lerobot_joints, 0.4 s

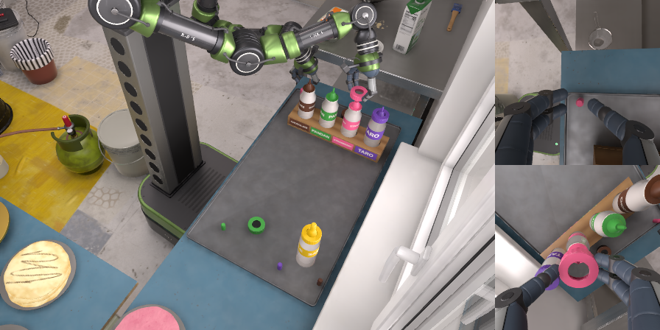R joints -47 50 58 -39 -96 -112, 589 219 236, 0 0 -100, -86 50 0, 44, tips 0 -30 145, 12 30 147, -12 31 147. L joints 11 -25 130 -9 -71 163, 335 334 72, -14 31 -94, 99 2 -14, 27, tips 0 22 145, 12 -21 147, -12 -21 147. Torso joints 634. Base. Camera 885 -777 1137, -36 49 -79, 81 59 -1
{"right_j1.pos": -46.8, "right_j2.pos": 50.4, "right_j3.pos": 58.3, "right_j4.pos": -39.2, "right_j5.pos": -96.0, "right_j6.pos": -111.6, "right_grip.pos": 35, "right_thumb_x.pos": 0.0, "right_thumb_y.pos": -30.3, "right_thumb_z.pos": 144.7, "right_index_x.pos": 11.5, "right_index_y.pos": 30.2, "right_index_z.pos": 146.5, "right_middle_x.pos": -11.5, "right_middle_y.pos": 30.7, "right_middle_z.pos": 146.6, "left_j1.pos": 10.7, "left_j2.pos": -24.5, "left_j3.pos": 129.8, "left_j4.pos": -9.2, "left_j5.pos": -70.6, "left_j6.pos": 163.2, "left_grip.pos": 21, "left_thumb_x.pos": 0.0, "left_thumb_y.pos": 22.4, "left_thumb_z.pos": 145.5, "left_index_x.pos": 11.5, "left_index_y.pos": -21.4, "left_index_z.pos": 146.6, "left_middle_x.pos": -11.5, "left_middle_y.pos": -21.2, "left_middle_z.pos": 146.9, "t1.pos": 633.7, "forward.pos": 0.0, "left.pos": 0.0, "turn_left.pos": 0.0}

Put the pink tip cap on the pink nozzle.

{"right_j1.pos": -46.5, "right_j2.pos": 49.4, "right_j3.pos": 54.0, "right_j4.pos": -38.3, "right_j5.pos": -91.9, "right_j6.pos": -108.9, "right_grip.pos": 23, "right_thumb_x.pos": 0.0, "right_thumb_y.pos": -17.8, "right_thumb_z.pos": 141.6, "right_index_x.pos": 11.5, "right_index_y.pos": 19.4, "right_index_z.pos": 144.4, "right_middle_x.pos": -11.5, "right_middle_y.pos": 18.9, "right_middle_z.pos": 143.7, "left_j1.pos": 10.6, "left_j2.pos": -25.1, "left_j3.pos": 124.1, "left_j4.pos": -9.7, "left_j5.pos": -64.4, "left_j6.pos": 164.5, "left_grip.pos": 21, "left_thumb_x.pos": 0.0, "left_thumb_y.pos": 22.7, "left_thumb_z.pos": 145.5, "left_index_x.pos": 11.5, "left_index_y.pos": -21.5, "left_index_z.pos": 146.6, "left_middle_x.pos": -11.5, "left_middle_y.pos": -21.5, "left_middle_z.pos": 147.0, "t1.pos": 633.7, "forward.pos": 0.0, "left.pos": 0.0, "turn_left.pos": 0.0}
